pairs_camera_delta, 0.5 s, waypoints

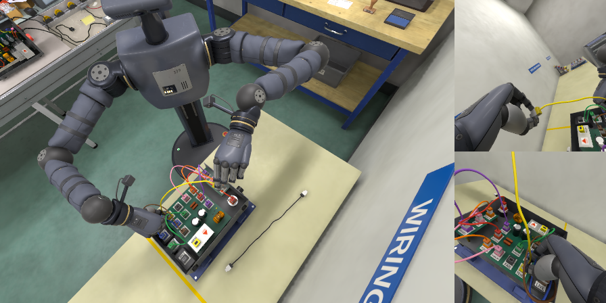R -218 219 725, 17 13 98, 84 49 -22, 0, tips 16 40 125, 16 52 126, 6 45 63, -10 43 56, -22 42 51. L -16 79 516, -15 87 46, 28 -41 87, 5, tips 16 -32 125, 16 -58 125, 7 -45 62, -10 -43 56, -22 -42 51. Base. Camera 862, -8 -43 -90

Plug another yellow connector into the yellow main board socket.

R: position x=+0 y=+9 z=+17 rotation rx=+0.0 ry=-0.2 rz=-0.6 thumb thumb_x=+1 thumb_y=+15 thumb_z=-5 index index_x=+2 index_y=-13 index_z=-5 middle middle_x=+0 middle_y=-1 middle_z=+0 ring ring_x=+0 ring_y=-1 ring_z=+0 little little_x=+0 little_y=+0 little_z=+0 | L: position x=+0 y=+0 z=+0 rotation rx=+0.0 ry=+0.0 rz=+0.2 grip=-5 thumb thumb_x=+2 thumb_y=-11 thumb_z=-3 index index_x=+2 index_y=+11 index_z=-4 middle middle_x=+0 middle_y=+0 middle_z=+0 ring ring_x=+0 ring_y=+0 ring_z=+0 little little_x=+0 little_y=+0 little_z=+0 | base forward=+0 left=+0 turn_left=+0.0
